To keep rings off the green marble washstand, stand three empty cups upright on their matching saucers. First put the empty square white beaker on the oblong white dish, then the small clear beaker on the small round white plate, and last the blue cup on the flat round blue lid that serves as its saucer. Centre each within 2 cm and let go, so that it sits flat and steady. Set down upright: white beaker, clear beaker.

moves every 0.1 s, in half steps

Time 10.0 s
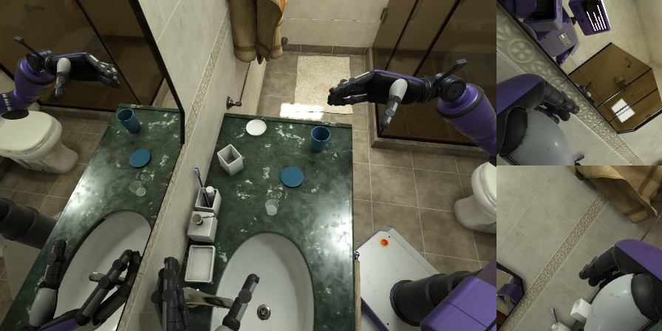C559 R580674404425500433433503575168t526482716i537682718m507683719r478684713l451681680e751745391 L465665273519496598598503481168t526518716i537318718m507317719r478316713l451319680e577732141

R501498498 L502498496
R501494498 L501496498
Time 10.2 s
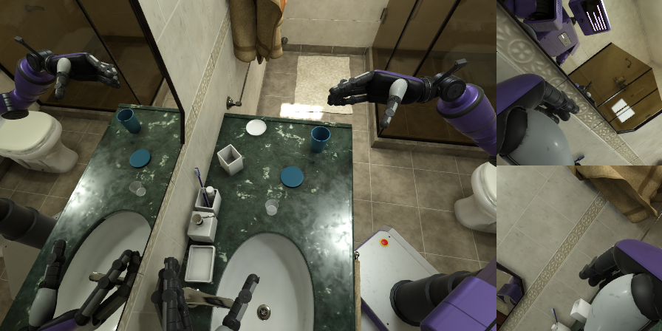C559 R580674404425501433433503575168t526482716i537682718m507683719r478684713l451681680e751745391 L465665273519497598598503481168t526518716i537318718m507317719r478316713l451319680e577731141

R502488496e494486508 L501490498e477492507
R502478496e497474510 L502482496e478490514
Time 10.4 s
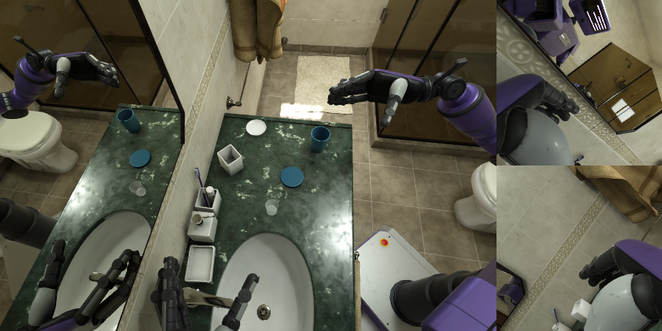C559 R580673404425500433433503575168t526482716i537682718m507683719r478684713l451681680e751744391 L465663273519496598598503481168t526518716i537318718m507317719r478316713l451319680e577731141

R504470497e497464510 L502472496e479480512
R504464497e496458509 L502464496e476470508
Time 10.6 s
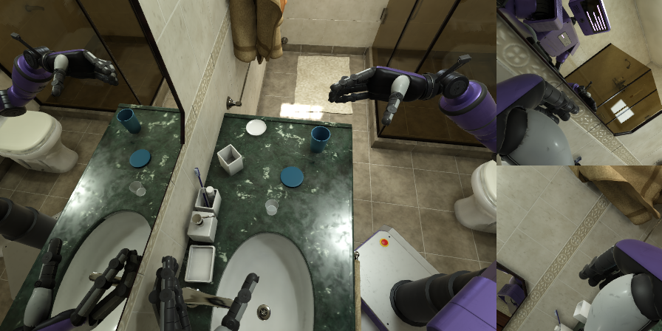C559 R580669404425500433433503575168t526482716i537682718m507683719r478684713l451681680e752741392 L465660273519496598598503481168t526518716i537318718m507317719r478316713l451319680e577730143

R501456498e495452511 L501456498e474462508
R501450498e493446514 L502450496e472458507
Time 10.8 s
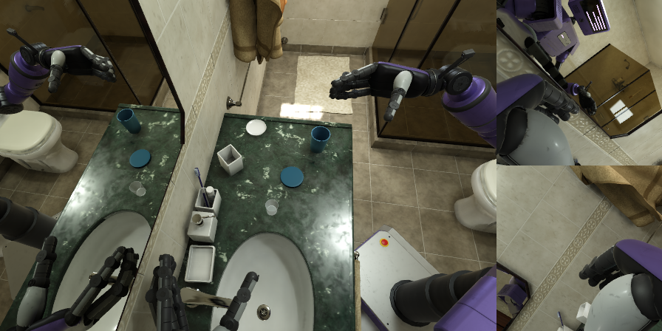C559 R580664404425500433433503574168t526482716i537682718m507683719r478684713l451681680e752736392 L465655273519496598598503481168t526518716i537318718m507317719r478316713l451319680e576727144

R501444498e490446515 L502446496e470456503
R502450496e492450512 L502450496e472458502
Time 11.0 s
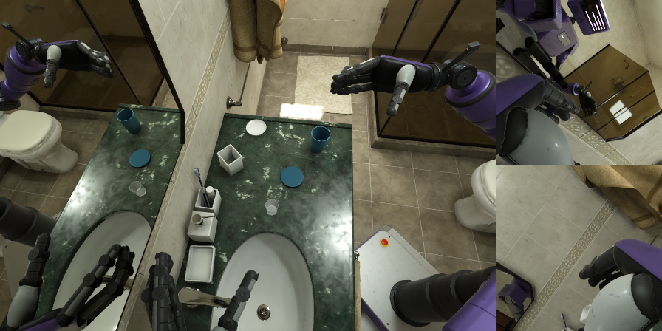C559 R580658404426500433433503574168t526482716i537682718m507683719r478684713l451681680e752730393 L465649273519496598598503481168t526518716i537318718m507317719r478316713l451319680e576722144

R502458496e494452508 L501458498e476460504
R501462498e496454505 L501460498e479460508
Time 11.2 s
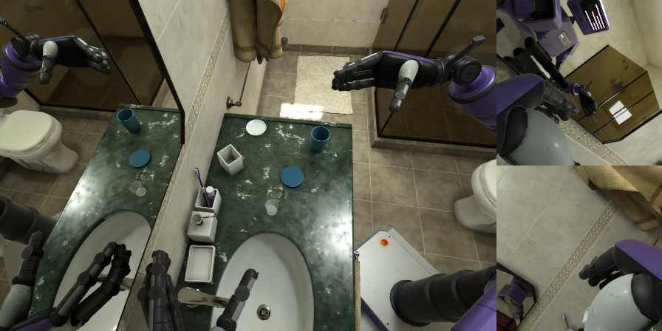C559 R580654404425501433433503575168t526482716i537682718m507683719r478684713l451681680e752726393 L465645273519497598598503481168t526518716i537318718m507317719r478316713l451319680e575718144

R503454499e493452505 L502456496e477458507
R504452497e491450509 L502454496e475458506
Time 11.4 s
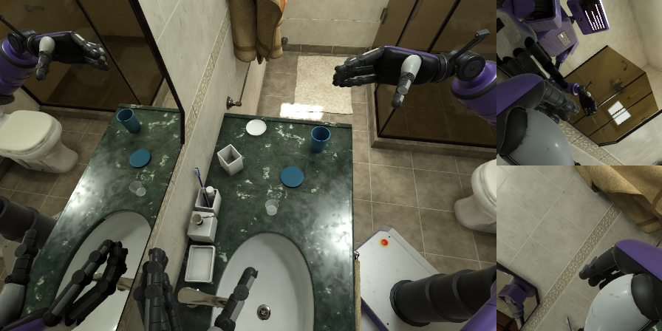C559 R580650404426500433433503574168t526482716i537682718m507683719r478684713l451681680e753721393 L465641273520497598598503481168t526518716i537318718m507317719r478316713l451319680e575714145

R502456496e492452507 L502456496e477458507
R501458498e492452507 L501456498e478458505
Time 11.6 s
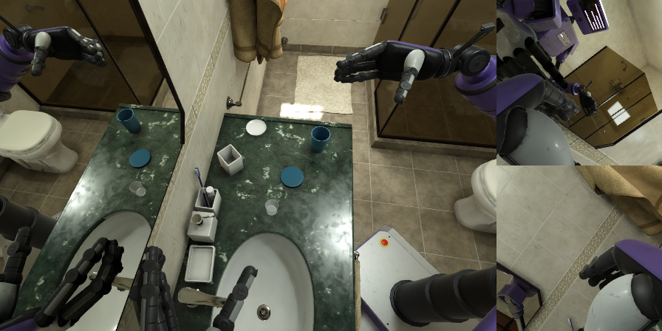C559 R580645404425501433433503575168t526482716i537682718m507683719r478684713l451681680e753716393 L465636273519497598598503481168t526518716i537318718m507317719r478316713l451319680e575710145

R501458498e492452507 L501458498e478458505
R501456498e491452509 L502456496e477458507
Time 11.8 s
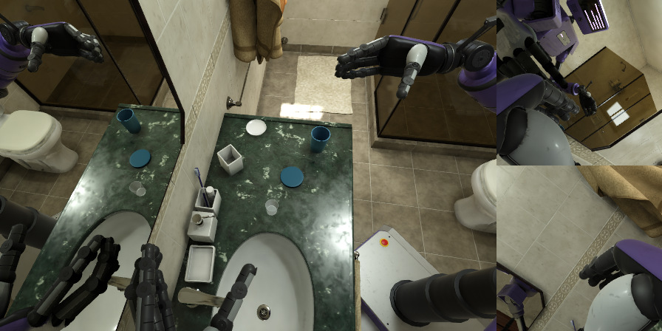C559 R580640404426500433433503574168t526481716i537682718m507683719r478684713l451681680e754711394 L465631273520497598598503481168t526518716i537318718m507317719r478316713l451319680e575706146

R502456496e490454506 L502458496e477458507
R502458496e491454505 L502460496e478458505
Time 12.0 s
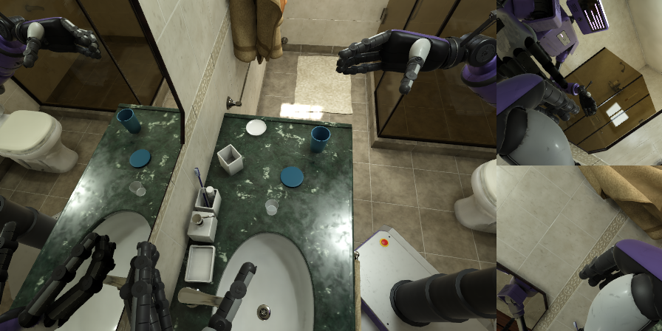C559 R580636404426500433433503574168t526481716i537682718m507683719r478684713l451681680e754706394 L465627273520497598598503481168t526518716i537318718m507317719r478316713l451319680e575702146

R504458497e490454506 L502458496e478458505
R503458499e490454506 L502458496e477458507
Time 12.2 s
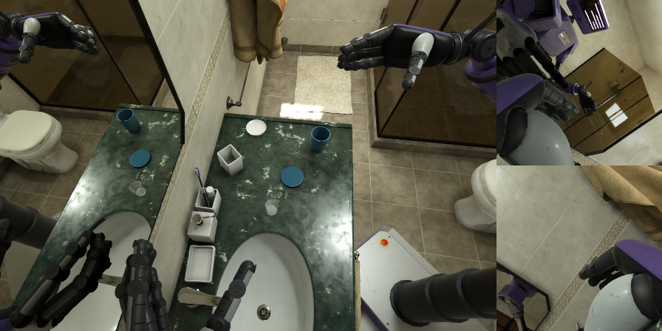C559 R580632404425500433433503574168t526482716i537682718m507683719r478684713l451681680e754701394 L465623273519497598598503481168t526518716i537318718m507317719r478316713l451319680e575698147

R501456498e489452508 L501456498e475458506
R501456498e489452508 L501456498e475456506
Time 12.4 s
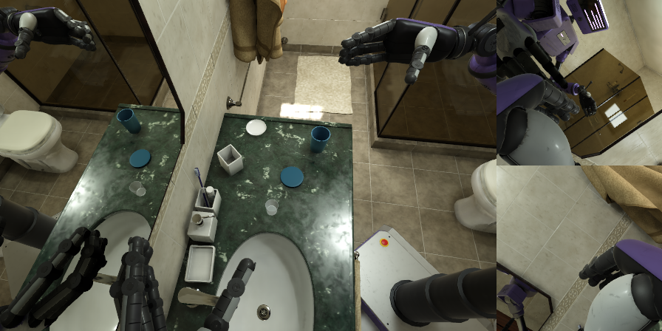C559 R580627404426500433433503574168t526482716i537682718m507683719r478684713l451681680e754697394 L465617273519496598598503481168t526518716i537318718m507317719r478316713l451319680e575694147

R502454496e489452508 L502456496e475456506
R502456496e489452508 L502458496e477458507
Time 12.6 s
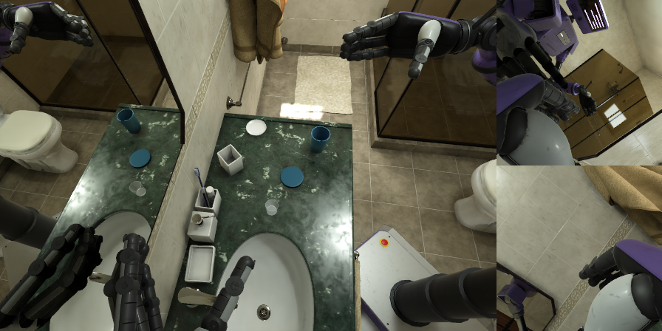C559 R580622404426500433433503574168t526481716i537682718m507683719r478684713l451681680e755692394 L465613273520497598598503481168t526518716i537318718m507317719r478316713l451319680e575689147

R502458496e489452508 L502458496e477458507
R501458498e489452508 L500458496e475456506
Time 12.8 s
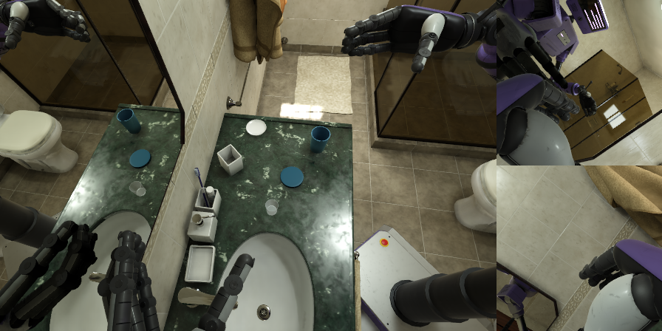C559 R580618404425501433433503574168t526482716i537682718m507683719r478684713l451681680e755687394 L465608273519497598598503481168t526518716i537318718m507317719r478316713l451319680e575685148

R502456496e489452508 L500458496e475458506
R502456496e489454508 L502458496e476458508
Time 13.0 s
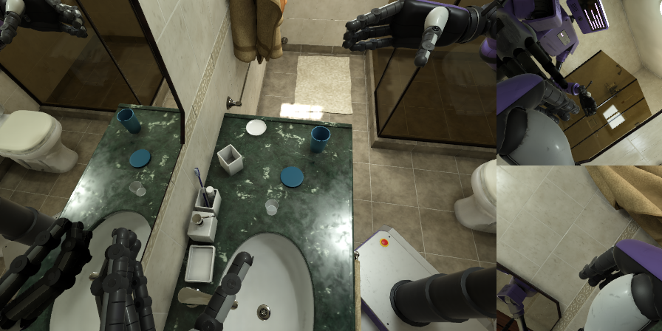C559 R580613404426500433433503574168t526481716i537682718m507683719r478684713l451681680e755682394 L465604273520497598598503481168t526518716i537318718m507317719r478316713l451319680e575681148

R504456497e489452508 L502456496e474458508
R504458497e489452508 L502456496e474458508
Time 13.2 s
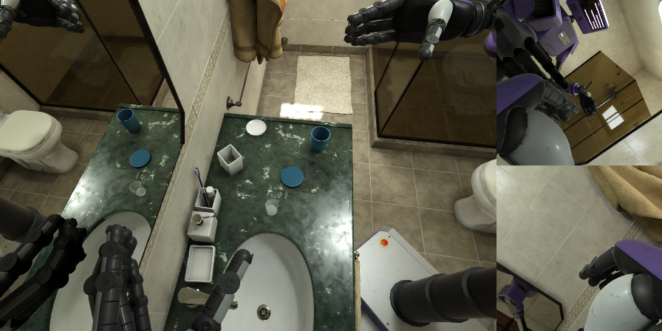C559 R580609404425500433433503575168t526482716i537682718m507683719r478684713l451681680e755677394 L465599273519497598598503481168t526518716i537318718m507317719r478316713l451319680e575677148

R502460496e489454508 L501460498e476458508
R502464496e490454506 L501466498e480462510
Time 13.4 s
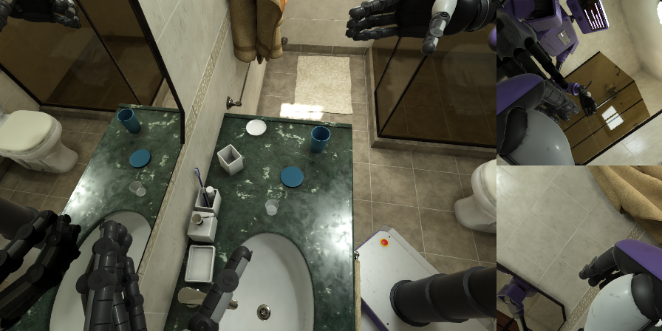C559 R580606404425501433433503575168t526482716i537682718m507683719r478684713l451681680e756673394 L465596273519497598598503481168t526518716i537318718m507317719r478316713l451319680e575672149

R501472498e491460505 L502474496e483468512
R501482498e490472506 L502482496e480478510
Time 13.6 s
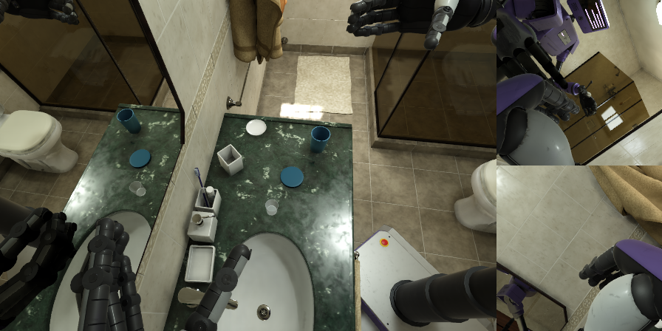C559 R580602404425501433433503575168t526482716i537682718m507683719r478684713l451681680e756669394 L465593273519497598598503481168t526518716i537318718m507317719r478316713l451319680e576669150

R502492496e489486508 L502490496e476490508
hold
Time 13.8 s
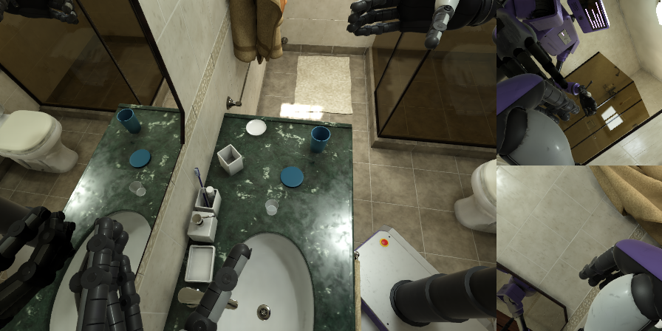C559 R580602404425501433433503575168t526482716i537682718m507683719r478684713l451681680e757667394 L465593273519497598598503481168t526518716i537318718m507317719r478316713l451319680e576668150

hold
hold
